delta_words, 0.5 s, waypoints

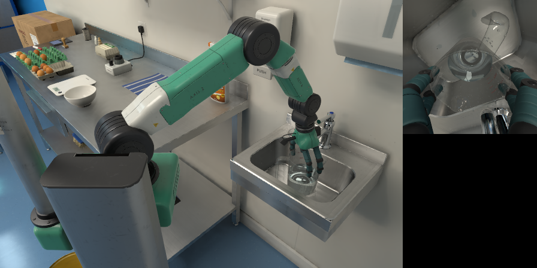R 332 708 822, 17 99 4, -21 0 98, 104, tips 19 -59 148, 18 60 147, -18 60 147, -18 -59 147. Camera 1586, -3 57 82, 100 6 0

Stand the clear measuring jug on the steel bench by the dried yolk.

R left 23 up 26 near 31 tipaway 0 close 15t500535499i500444492m500443492r500558491
